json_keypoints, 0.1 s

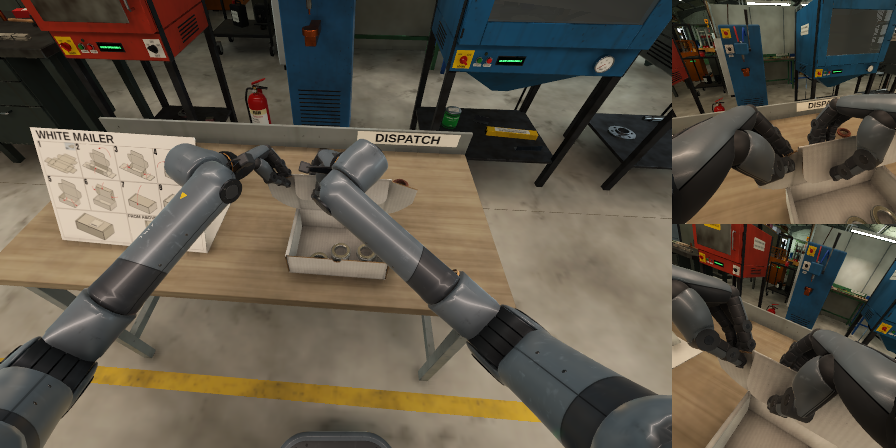R 646 49 989, 12 38 -92, 99 3 14, 34, tips 17 19 123, 26 69 124, 6 69 124, -15 70 121. L 649 118 1005, 10 -59 -80, -99 1 -14, 0, tips 17 -38 123, 24 -51 125, 6 -53 124, -13 -52 121. Base. Head 0 50. Camera 126 0 1464, 64 0 -77, 0 -100 0
{"right": {"points": [632.2, 3.5, 1099.2, 619.7, 48.1, 985.3, 672.7, 49.5, 992.6], "thumb": [16.9, 19.2, 123.5], "index": [25.5, 69.0, 124.5], "middle": [5.6, 69.5, 124.0], "ring": [-14.6, 69.9, 120.8]}, "left": {"points": [636.8, 189.4, 1101.1, 639.2, 118.5, 1003.8, 659.0, 118.2, 1006.5], "thumb": [16.9, -38.0, 123.2], "index": [23.8, -51.3, 124.9], "middle": [5.6, -52.6, 124.2], "ring": [-13.0, -52.3, 120.8]}, "base": [0.0, 0.0, 0.000], "head": [0.002, 0.872]}

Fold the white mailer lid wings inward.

{"right": {"points": [633.3, 3.5, 1098.0, 621.9, 48.1, 984.2, 672.8, 49.4, 991.3], "thumb": [17.0, 22.4, 123.5], "index": [25.1, 69.4, 124.5], "middle": [5.6, 69.8, 123.9], "ring": [-14.7, 70.0, 120.8]}, "left": {"points": [637.3, 189.2, 1097.7, 638.9, 118.7, 1000.1, 658.7, 118.4, 1002.6], "thumb": [21.8, -66.1, 109.7], "index": [22.8, -34.4, 117.1], "middle": [5.6, -46.9, 121.3], "ring": [-13.1, -47.4, 118.8]}, "base": [0.0, 0.0, -0.001]}
